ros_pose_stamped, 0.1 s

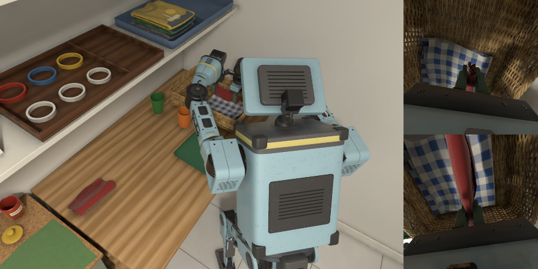R 585 29 899, 1 -1 -100, 76 -65 1, 11. L 677 126 899, 1 -2 -100, 76 -65 2, 16. Base. Camera -498 493 1867, 65 -18 -74, -19 -98 7
right_pose: {position: {x: 0.5848, y: 0.0291, z: 0.8989}, orientation: {x: 0.909, y: 0.417, z: 0.001, w: 0.006}}
right_gripper: {position: 0.0109}
left_pose: {position: {x: 0.6769, y: 0.1263, z: 0.8991}, orientation: {x: 0.908, y: 0.419, z: 0.003, w: 0.011}}
left_gripper: {position: 0.0159}
base: {forward: 0.0000, left: 0.0000, turn_left: 0.000}

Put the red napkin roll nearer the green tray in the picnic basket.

right_pose: {position: {x: 0.5860, y: 0.0272, z: 0.8809}, orientation: {x: 0.914, y: 0.405, z: -0.003, w: -0.002}}
right_gripper: {position: 0.0096}
left_pose: {position: {x: 0.6811, y: 0.1226, z: 0.8811}, orientation: {x: 0.914, y: 0.407, z: 0.002, w: 0.002}}
left_gripper: {position: 0.0143}
base: {forward: 0.0001, left: 0.0000, turn_left: -0.001}
